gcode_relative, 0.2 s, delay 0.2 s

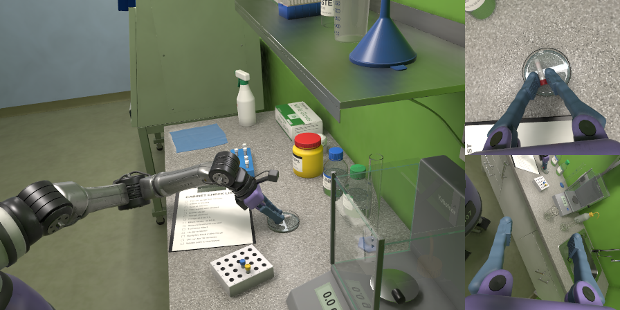R 355 -62 332, 13 83 -54, 92 10 38, 100. L 359 716 24, 45 41 -79, 69 -72 2, 11. Camera 909 -118 747, -56 68 -47, 80 59 -9

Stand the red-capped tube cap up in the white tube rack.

T2 G91 G1 X0.8 Y-8.2 Z18.0 A-5.3 B-0.6 C6.1 S5.9
